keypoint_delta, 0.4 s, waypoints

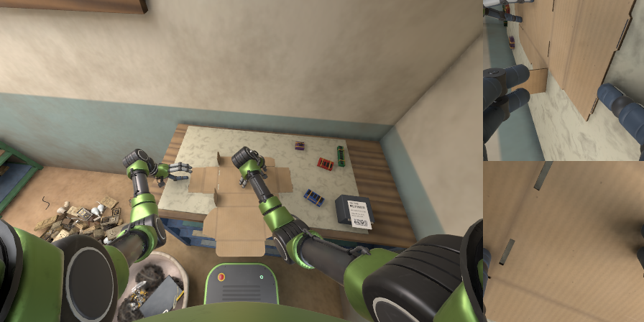R 65 834 465, -1 100 0, -81 0 -58, 126, tips 0 -75 146, 12 74 147, -12 74 147. L -269 801 464, 89 44 15, -43 90 -7, 60, tips 0 39 145, 12 -37 146, -12 -37 146. Base. Head 0 56. Camera 1719, 0 83 56, 100 0 0

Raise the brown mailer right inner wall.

R500513498496499495510502505t500505502i500491504m500494502 L515501501498506499502498500t500500500i500500500m500500500 B500500500 E501500
